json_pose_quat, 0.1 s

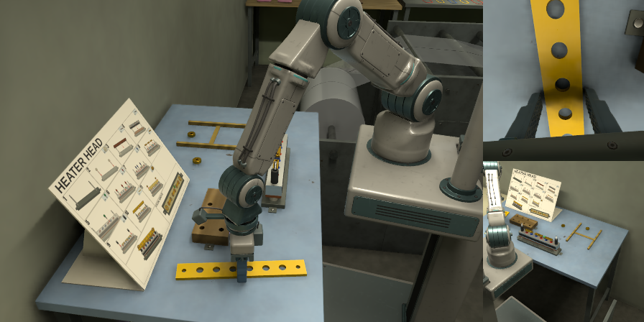R 368 418 14, 0 0 -100, 35 -94 0, 50. Base. Camera 162 1023 702, 27 -80 -54, -95 -32 -1
{"arm": {"position": [0.368, 0.418, 0.014], "rotation": [0.002, -0.984, -0.180, -0.003], "gripper": 0.050}, "base": [0.000, 0.000, 0.000]}

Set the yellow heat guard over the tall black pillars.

{"arm": {"position": [0.369, 0.417, 0.014], "gripper": 0.010}}
